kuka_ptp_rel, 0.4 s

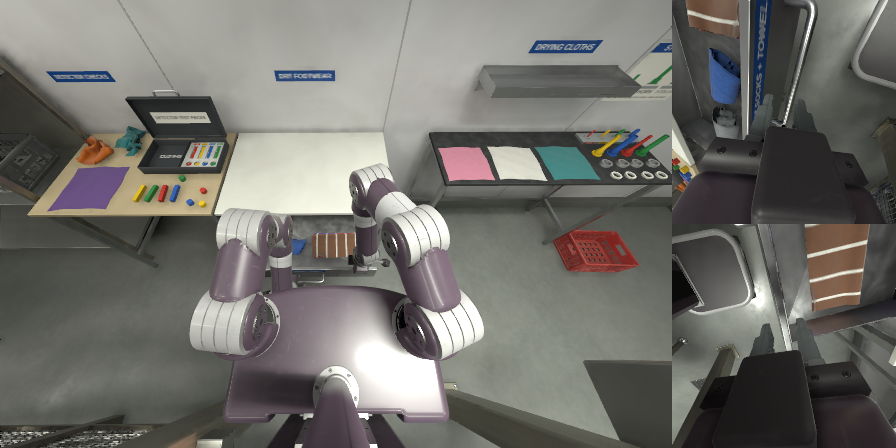R joints -21 60 32 106 0 -29 -69, 325 -85 902, 17 7 -98, 99 0 17, 34. L joints -6 74 63 78 1 -64 -85, 278 173 820, 48 -3 -88, -88 -1 -48, 31. Torso joints 930. Base. Head 0 60. Camera 9 1 1789, 50 0 -87, 0 -100 0

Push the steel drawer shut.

R: PTP_REL {A1 0.00, A2 0.02, A3 -0.03, A4 -0.04, A5 0.00, A6 0.05, A7 0.00}
L: PTP_REL {A1 -0.57, A2 11.49, A3 -1.28, A4 -10.76, A5 1.93, A6 -5.20, A7 -0.72}
